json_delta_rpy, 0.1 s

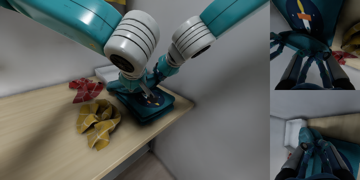R 579 -70 943, 71 15 -69, -71 13 -69, 1, tips 0 -5 124, 9 0 124, 0 9 124, -11 0 125. L 484 44 941, 72 8 -69, -70 10 -71, 4, tips 0 5 123, 12 0 122, 0 -12 121, -4 0 124. Base. Head 5 32. Camera 166 8 1111, 84 7 -53, 9 -100 0

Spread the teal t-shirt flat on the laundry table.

{"right": {"position": {"x": -4.2, "y": -3.1, "z": -3.9}, "rotation": {"roll": -0.4, "pitch": 0.4, "yaw": 0.0}, "grip": 0.00}, "left": {"position": {"x": -3.5, "y": -3.1, "z": -4.6}, "rotation": {"roll": 0.0, "pitch": 0.5, "yaw": 0.0}, "grip": 0.00}}
